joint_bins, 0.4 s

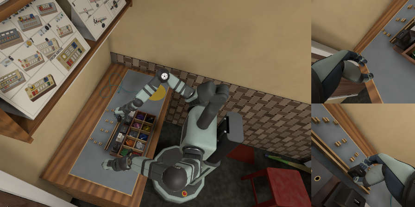R joints 122 9 45 95 46 9 -1, 581 -79 70, 0 1 -100, 100 -8 0, 32, tips 13 17 104, 20 62 106, 5 62 105, -8 34 56. L joints 161 31 6 120 21 0 -24, 501 291 159, 1 0 -100, -100 0 -1, 32, tips 13 -17 104, 20 -62 105, 5 -62 106, -8 -34 55. Torso joints 638. Base. Camera 292 559 1224, 4 -59 -81, -97 -21 10

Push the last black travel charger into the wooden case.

126 128 127 128 127 130 128 88 128 131 128 128 124 128 128 125 128 128 128 128 128 128 128 128 128 128 128 103 128 128 128 128 128 128 128 128 128 128 128 128 128 128 128 128
